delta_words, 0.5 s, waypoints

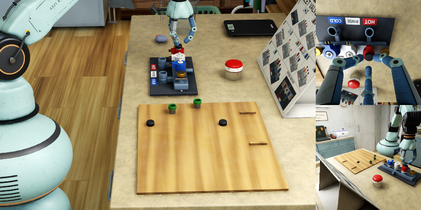R 65 716 1705, 0 100 1, 46 -1 89, 28, tips 0 -21 147, 19 11 147, -20 12 146. Base. Camera 1697, -1 50 87, 100 2 0

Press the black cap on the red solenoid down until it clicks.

R left 2 down 1 away 1 close 17t500510500i491495500m507495500 B501500500
